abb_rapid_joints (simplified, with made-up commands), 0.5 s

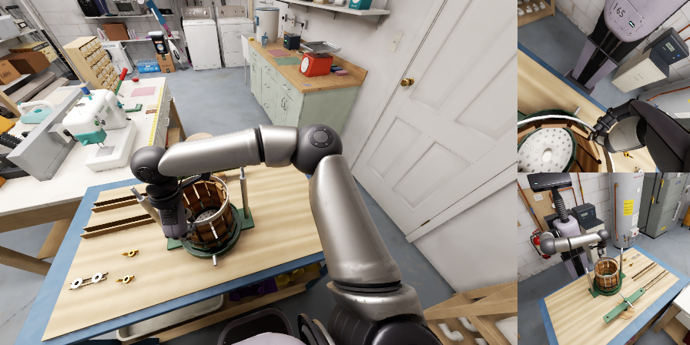R joints 111 11 81 96 -55 -84 -86, 376 88 1073, 37 -11 -92, -90 20 -39, 0, tips 16 33 104, 19 42 102, 7 44 103, -8 34 55. Torso joints 827. Base. Head -16 47. Camera 128 -22 1500, 65 -18 -73, -27 -96 0
MoveAbsJ [111.2,10.8,80.8,95.7,-55.4,-83.7,-86.0], v10, fine, tool0;
g_MoveTo 0.0;
Set_thumb [15.8,33.2,104.3];
Set_index [19.0,41.9,102.1];
Set_middle [6.8,44.3,102.6];
Set_ring [-8.4,33.7,55.4];
Set_torso [827.5];
Set_base [0.0,0.0,0.0];
Set_head [-15.8,47.2];

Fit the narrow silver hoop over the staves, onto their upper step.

MoveAbsJ [109.8,10.9,81.2,96.4,-57.3,-83.6,-85.3], v20, fine, tool0;
g_MoveTo 0.1;
Set_thumb [19.5,58.1,92.0];
Set_index [16.3,30.5,95.8];
Set_middle [4.1,33.9,96.9];
Set_ring [-8.4,33.7,55.5];
Set_torso [826.5];
Set_base [0.0,0.1,0.0];
